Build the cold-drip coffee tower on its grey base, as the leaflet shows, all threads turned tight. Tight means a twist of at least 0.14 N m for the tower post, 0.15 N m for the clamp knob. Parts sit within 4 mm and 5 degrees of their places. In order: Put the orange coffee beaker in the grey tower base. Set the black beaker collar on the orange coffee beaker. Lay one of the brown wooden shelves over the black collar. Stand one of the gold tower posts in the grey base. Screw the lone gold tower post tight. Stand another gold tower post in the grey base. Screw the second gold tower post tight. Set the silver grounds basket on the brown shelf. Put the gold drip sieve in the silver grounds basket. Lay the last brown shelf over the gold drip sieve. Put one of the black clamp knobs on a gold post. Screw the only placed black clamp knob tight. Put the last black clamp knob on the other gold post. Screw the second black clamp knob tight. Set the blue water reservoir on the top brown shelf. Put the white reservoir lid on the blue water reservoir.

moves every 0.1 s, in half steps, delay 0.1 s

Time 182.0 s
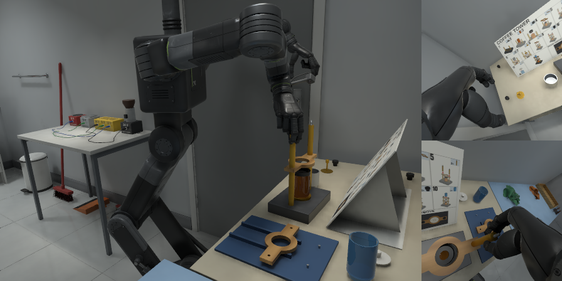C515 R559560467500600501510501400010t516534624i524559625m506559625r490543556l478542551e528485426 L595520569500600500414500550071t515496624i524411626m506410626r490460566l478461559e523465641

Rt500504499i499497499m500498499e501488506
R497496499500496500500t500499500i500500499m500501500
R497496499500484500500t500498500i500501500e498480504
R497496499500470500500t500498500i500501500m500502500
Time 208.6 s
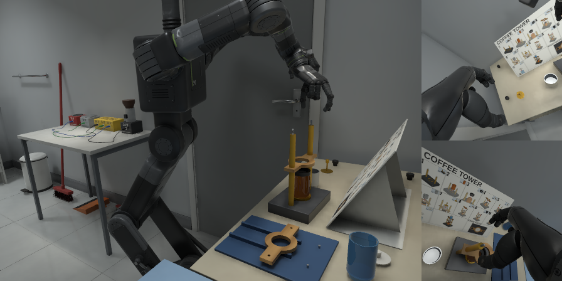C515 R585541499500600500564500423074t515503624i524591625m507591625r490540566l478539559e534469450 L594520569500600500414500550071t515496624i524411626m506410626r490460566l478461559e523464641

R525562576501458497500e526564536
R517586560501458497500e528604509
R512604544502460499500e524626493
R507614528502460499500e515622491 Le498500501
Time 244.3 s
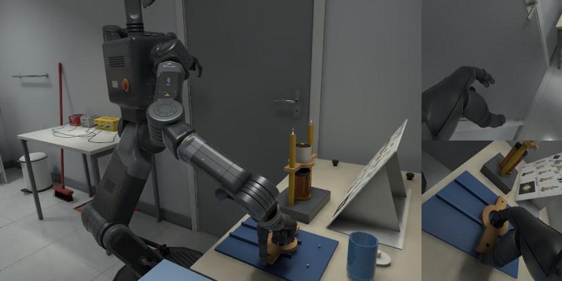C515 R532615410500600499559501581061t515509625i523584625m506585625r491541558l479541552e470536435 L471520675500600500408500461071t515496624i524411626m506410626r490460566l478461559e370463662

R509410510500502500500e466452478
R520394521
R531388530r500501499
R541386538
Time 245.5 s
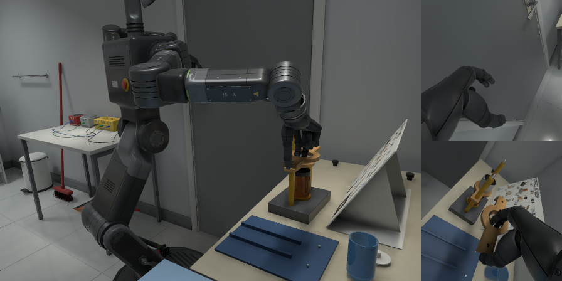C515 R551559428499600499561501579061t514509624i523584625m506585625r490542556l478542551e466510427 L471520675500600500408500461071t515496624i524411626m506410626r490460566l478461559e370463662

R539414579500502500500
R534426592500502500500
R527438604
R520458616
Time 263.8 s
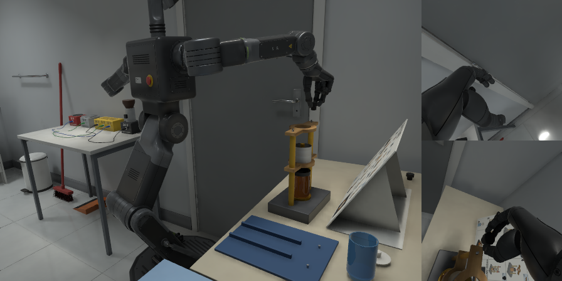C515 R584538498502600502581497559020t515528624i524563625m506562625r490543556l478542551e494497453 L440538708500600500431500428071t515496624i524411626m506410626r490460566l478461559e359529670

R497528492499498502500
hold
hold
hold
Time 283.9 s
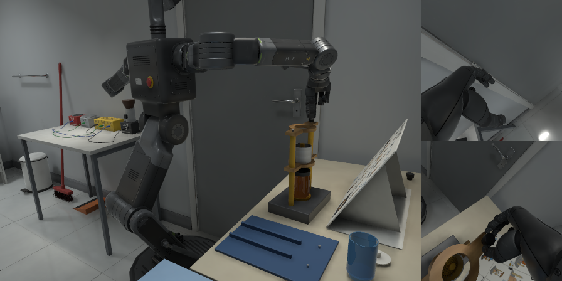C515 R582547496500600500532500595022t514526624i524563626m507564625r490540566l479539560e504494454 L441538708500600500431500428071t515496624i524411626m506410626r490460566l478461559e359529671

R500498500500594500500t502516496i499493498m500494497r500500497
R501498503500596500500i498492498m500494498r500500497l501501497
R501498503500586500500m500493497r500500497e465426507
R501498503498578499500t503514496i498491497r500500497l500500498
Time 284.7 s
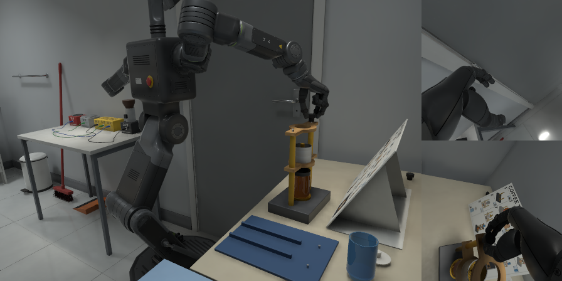C515 R582547495500600500598501520020t514528624i524563625m507564625r490540559l479540553e493475455 L441538708500600500431500428071t515496624i524411626m506410626r490460566l478461559e359529671

R501498503500588500500m499493497e533520499
R501498503500598500500r500501499l500501499
R503498503500608500500
R503498503500612500500
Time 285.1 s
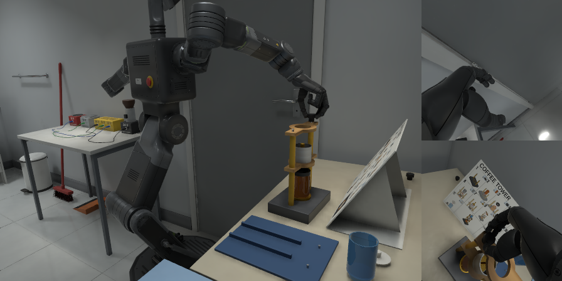C515 R582547495500600500593500464020t514529624i524563625m506564625r490541556l478541551e498478455 L440538708500600500431500428071t515496624i524411626m506410626r490460566l478461559e359529671

R503498503498616499500r499502499
R501498503497616501500e610548528
R501498503499614502500
R501498503499594502500
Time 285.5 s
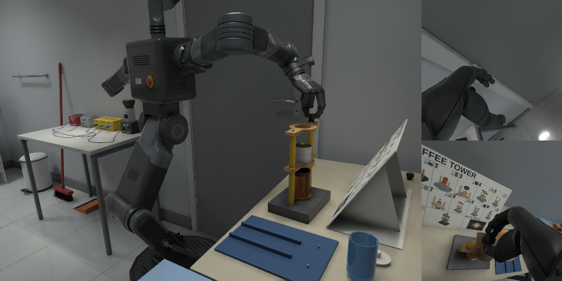C515 R582547495501600500544500410020t514528624i524563625m506563625r490543556l478542551e517484459 L441538708500600500431500428071t515496624i524411626m506410626r490460566l478461559e359529671

R500498504499556502500
R500498504498522504500
hold
hold
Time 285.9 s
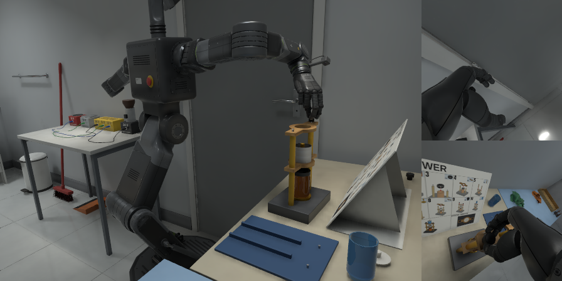C515 R582547495501600500512500401020t514528624i524563625m506564625r490543556l478542551e527488463 L441538708500600500431500428071t515496624i524411626m506410626r490460566l478461559e359529670

R501498503499498502500t503512497i498493498m500495498
R501498503500494500500t501504499i499497499m500498499
R501498503500482500500t500499500i500501500m500501500
R501498503500466500500t500499500m500501500
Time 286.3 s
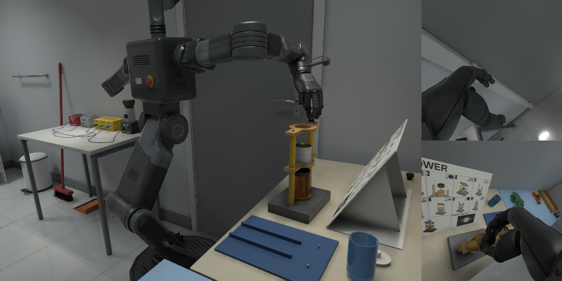C515 R582547495500600500514500401021t514528624i524564625m506564625r490543556l478542551e527488463 L441538708500600500431500428071t515496624i524411626m506410626r490460566l478461559e359529670

R501498503500434500500t500498500i500501500m500502500
R501500503500406500500t500498500i500502500m500502500
R499498502499386502500t500495500i500506500m500505500r500499501l500500501e395458467
R499498502500382500500i500506500r500498504l501498503
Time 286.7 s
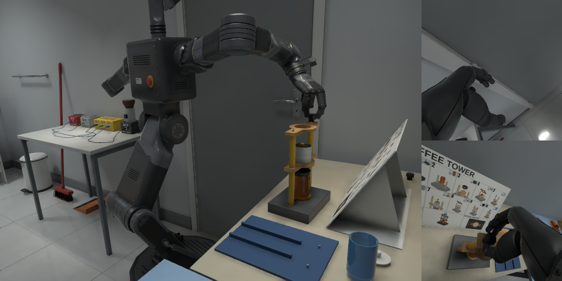C515 R582548495500600500557500418026t514525624i524566625m506567625r490543556l478542551e519484460 L441538708500600500431500428071t515496624i524411626m506410626r490460566l478461559e359529670

R499498502500382500500r500499503l500499503e387470479
R499498502502384501500t501499500r500499506l501498505
R502498501502398501500m501501500l500499503
R502498501503414499500r500500502l500500503e456460506
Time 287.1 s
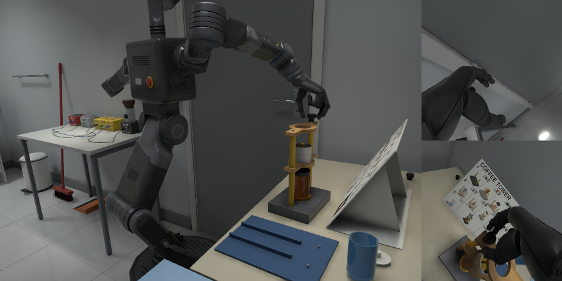C515 R581547496499600499598501480034t515522624i524571625m506571625r490541561l478540556e499478455 L440538708500600500431500428071t515496624i524411626m506410626r490460566l478461559e359529671

R504498502501424498500r500500502l500500502
R503498499501430498500r500500502l501499502e486484503
R505498498501434498500l501500501e487532490
R503498497500434500500r500500502l501500501e489572480
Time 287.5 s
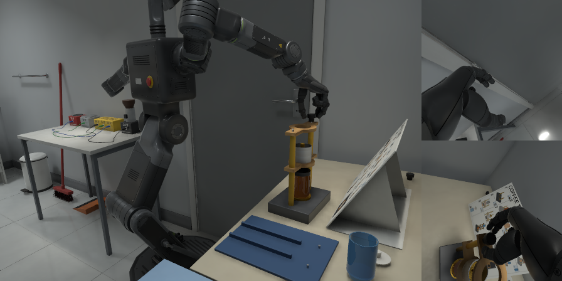C515 R582547496499600499596501530035t515522624i524571625m507572625r490541564l478539559e494472456 L441538709500600500431500428071t515496624i524411626m506410626r490460566l478461559e359529671

R502500501500430500500
R501498503500418500500r500499501
R501500503500406500500
R502498505500396500500
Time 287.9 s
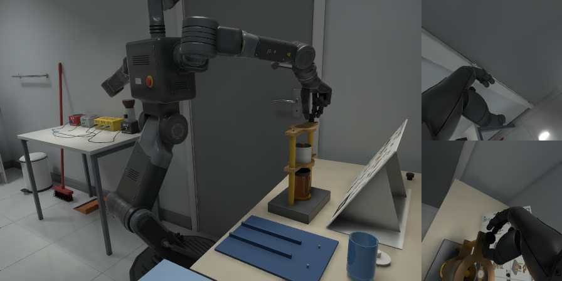C515 R582547495500600500571500571035t515522624i524571625m507572625r490540566l479539559e494485453 L440538708500600500431500428071t515496624i524411626m506410626r490460566l478461559e359529671

R503500503499390502500
R503498503500418500500
R501498503500458500500
hold
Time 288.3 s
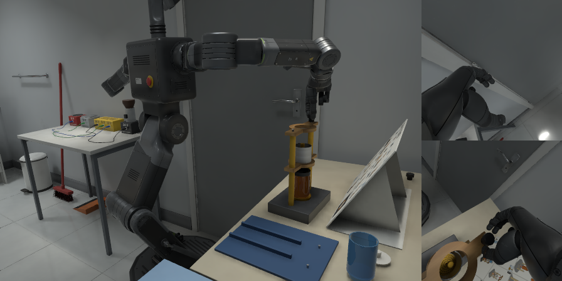C515 R582547496501600500518500598035t515522624i524571625m507572625r490540566l479539559e506494455 L441538708500600500431500428071t515496624i524411626m506410626r490460566l478461559e359529671

hold
hold
hold
Rt500501501i500498500m500498500
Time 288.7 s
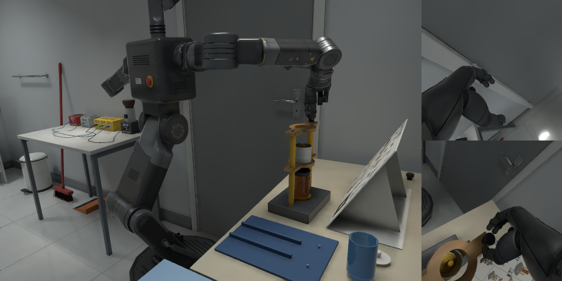C515 R582547495501600500516500599035t515522624i524571625m507572625r490540566l479539559e507494455 L440538708500600500431500428071t515496624i524411626m506410626r490460566l478461559e359529670

R502500501t500504501i500495500m500495500
Rt500505500i500495500m500495500
Rt500506500i500494500m500495500
R501498503499502502500t500506500i500494500m500495500
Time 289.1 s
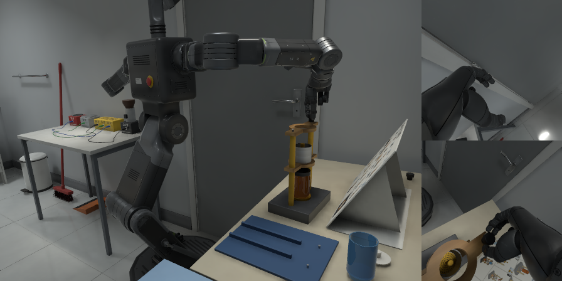C515 R582547495500600500516500599026t515526625i524567626m506567625r490540566l479539559e507494455 L441538708500600500431500428071t515496624i524411626m506410626r490460566l478461559e359529670

R501498503499506502500t500500499i500494500m500495500
R501498503500524500500t500503499i499498499m500498499
R501500503500546500500t501510497i499496498m500497498r500500499l500500499
R500500500500576500500t502517496i499495498m499495498r500500497l500500497e437482489
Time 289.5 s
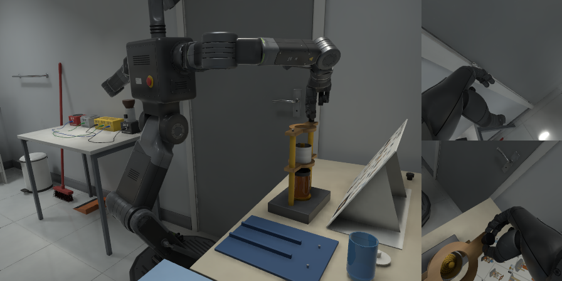C515 R582547495500600500526500597023t514526624i524563626m507564625r490540566l479539559e506494455 L441538708500600500431500428071t515496624i524411626m506410626r490460566l478461559e359529670

R500498500498596499500t502518495i499493498m499494497l501500497
R501498503499598497500r500500497
R501498503501590498500t502515496i498491498m500493497r500500497l501501498
R503498503501582498500l500500498e478422512
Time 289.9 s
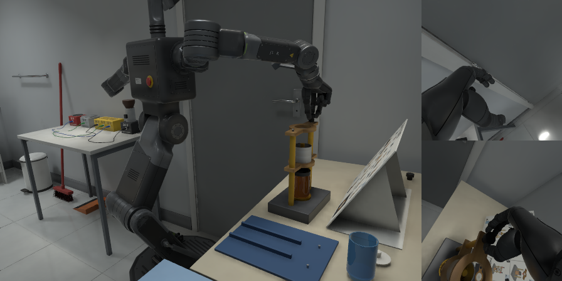C515 R582547495500600499575501566020t514529624i524564625m506564625r490540562l479539556e495487453 L440538708500600500431500428071t515496624i524411626m506410626r490460566l478461559e359529670

R503498503500574500500t503515496r500500497l500500498
R501498503500570500500l500500498e499452513
R501498503500568500500i499492497r500501497l500501498e504482506
R501498503500576500500
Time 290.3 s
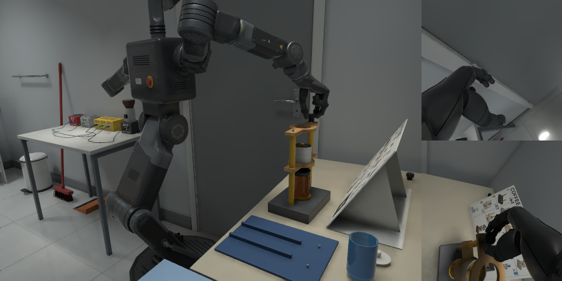C515 R582547495500600499597500524020t514529624i524563626m506564625r490540559l479540553e493474456 L441538709500600500431500428071t515496624i524411626m506410626r490460566l478461559e359529671

R501498503500584500500e524522495
R503498503501594498500r500501499l500501499
R503498503501602498500
R503498503500610500500
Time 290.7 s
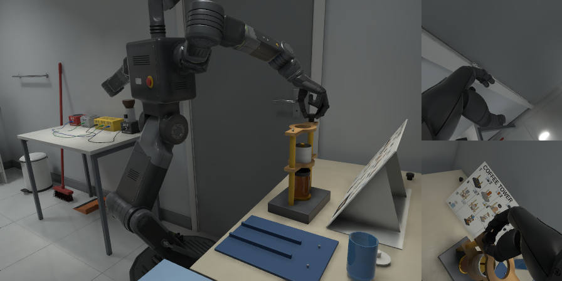C515 R582547495500600500595500469020t514529624i524563625m506564625r490541557l478541552e497476455 L440538708500600500431501428071t515496624i524411626m506410626r490460566l478461559e359529671

R503498503499612502500r500501499l500501499
R503498503499616502500
R501498503499614502500
R501496503497596501500
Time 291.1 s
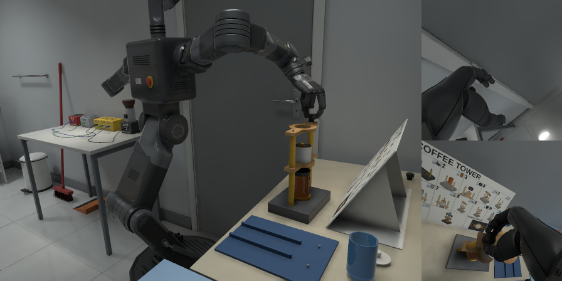C515 R582547495501600501550500414020t514529624i524563625m506564625r490542556l478542551e515482459 L441538708500600500431500428071t515496624i524411626m506410626r490460566l478461559e359529671

R501496503497558501500
hold
hold
hold
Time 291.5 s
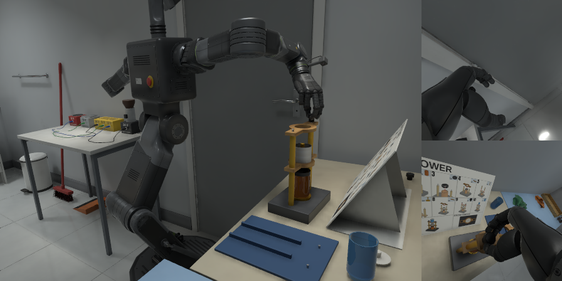C515 R582547495501600500518499402020t514529624i524563625m506564625r490542556l478542551e526486463 L441538708500600500431500428071t515496624i524411626m506410626r490460566l478461559e359529671

hold
hold
R501496503t505515496r499501499
R501494503
hold
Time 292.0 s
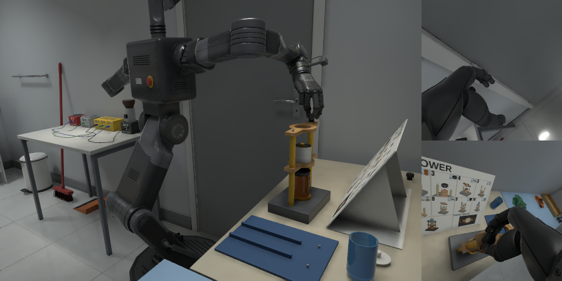C515 R582547495500600500518500402020t515529624i524563625m506564625r490543556l478542551e526487463 L441538708500600500431500428071t515496624i524411626m506410626r490460566l478461559e359529670

hold
R501494503500498500500t503512497i498493498m500494498
R501494503500494500500t501505499i499497499m500498499
R501496503500482500500t500499500i500501500m500501500
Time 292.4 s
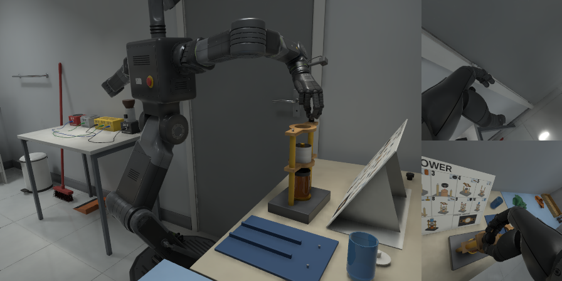C515 R582547495500600500519500402021t515529624i524564625m506564625r489543556l478542551e526487463 L441538708500600500431500428071t515496624i524411626m506410626r490460566l478461559e359529671

R501496503500466500500t500499500m500501500e474494489
R501498503499436502500t500498500i500502500m500502500
R499498502499410502500t500498500i500502500m500502500
R499498502500394500500t500495500i500506500m500505500r500499501l500500501
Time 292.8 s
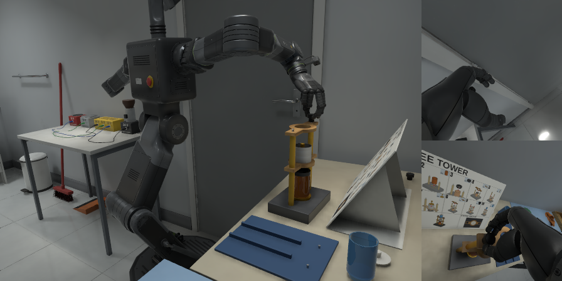C515 R582547495500600500547500412025t515526624i524566625m506567625r489543556l478542551e521485461 L441538708500600500431500428071t515496624i524411626m506410626r490460566l478461559e359529670

R497498501500388500500r500498504l501498503e391462476
R499500502500388500500l501498505
R499500502500390500500r500499506l500499503
R501500503502402501500r500499505l501498503
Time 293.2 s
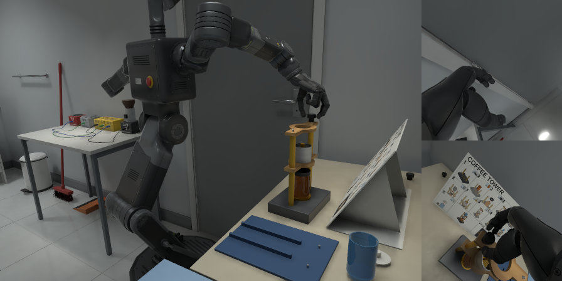C515 R581547495500600499594500465034t515522624i524571625m506571625r490541560l478540555e503478456 L440538708500600500431500428071t515496624i524411626m506410626r490460566l478461559e359529671

R502500501502416501500r500500504l501498503
R502500501502424501500l501499504
R503500499501430498500r500500502l500500502
R503498499501434498500e486538488
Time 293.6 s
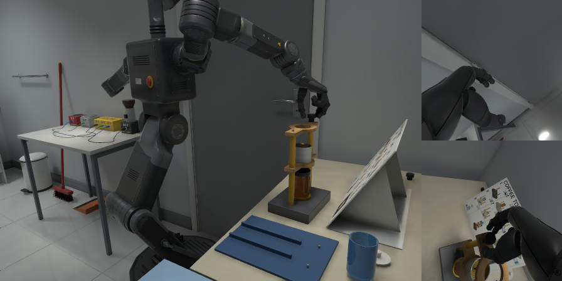C515 R581547496499600499598501520034t515522624i524571625m506571625r490541565l479538559e494471456 L440538708500600500431500428071t515496624i524411626m506410626r490460566l478461559e359529671

R503498499501436498500l500501501e489574480
R501498503502428501500
R501500503499418502500
R503498503500408500500
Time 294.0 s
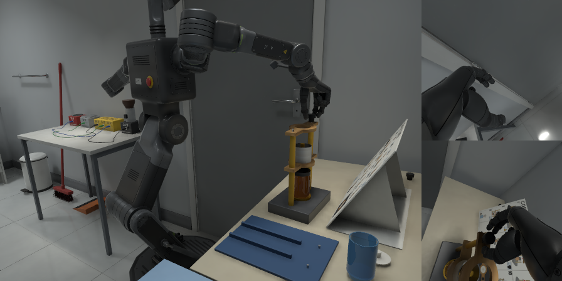C515 R581547495500600500580500560035t515522624i524571625m506571625r490540566l478539560e492481454 L440538708500600500431500428071t515496624i524411626m506410626r490460566l478461559e359529671

R503500503500400500500
R503498503500402500500
R501498503500432500500
R501498503500470500500
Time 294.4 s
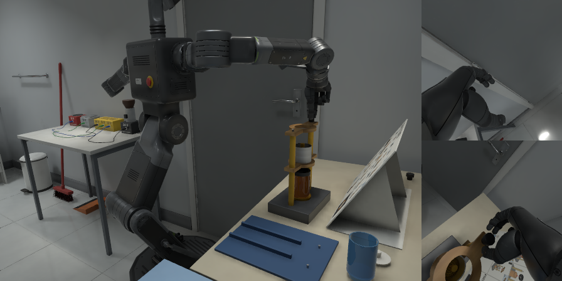C515 R582547496500600500530500595035t515522624i524571625m506571625r490540566l478539560e502492454 L441538708500600500431500428071t515496624i524411626m506410626r490460566l478461559e359529671

hold
R499498502
Rt500501500i500499500m500499500
Rt500505500i500495500m500495500
